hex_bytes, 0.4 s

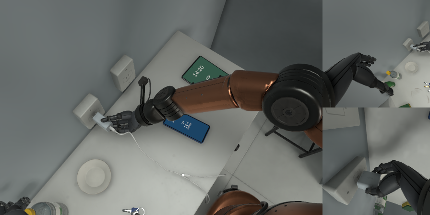R -152 731 235, -99 4 -11, 4 100 -7, 38, tips 9 11 104, 21 60 106, 6 62 106, -9 32 49. L -143 369 -25, 0 100 0, 81 0 -59, 81, tips 13 10 103, 18 -89 104, 3 -89 105, -11 -90 102. Camera 865, 1 93 36, 100 -1 0

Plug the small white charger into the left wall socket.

84B7DC8368087F085DB72800800800800800800800800800800800800800800800800800800000800800800800800800800800800800800800
